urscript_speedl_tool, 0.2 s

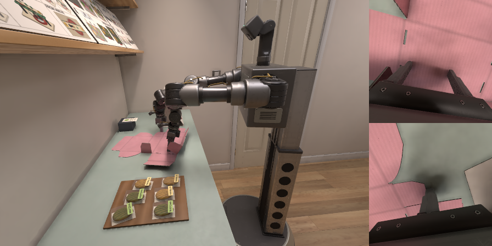R -202 540 1211, 0 100 0, 16 0 99, 0. L -114 535 957, -21 98 3, 16 0 99, 89. Base. Camera 552, -2 37 93, 100 5 0

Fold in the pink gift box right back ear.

speedl(in_tool([0.000, -0.003, -0.035, 0.00, 0.00, 0.00]), a=5) # right
rq_move(255) # right
speedl(in_tool([0.000, 0.000, 0.000, 0.00, 0.00, 0.00]), a=5) # left
rq_move(47) # left
set_base([0.000, 0.000, 0.00])
